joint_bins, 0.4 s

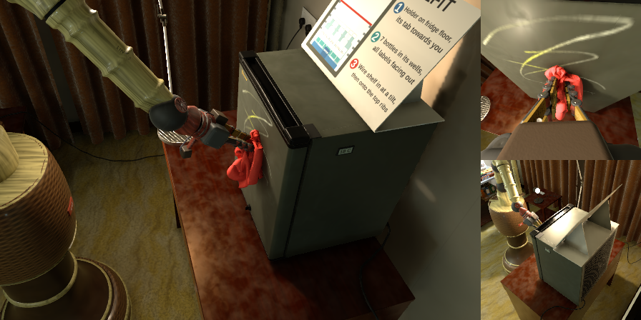R joints 18 19 14 106 -88 -29 58, 736 -85 1104, 70 29 -65, 38 -92 0, 15. Torso joints 266. Base. Camera 561 -840 1780, 15 71 -69, 98 -17 5

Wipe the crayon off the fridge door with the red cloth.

96 112 139 138 168 147 110 16 128 128 128 128
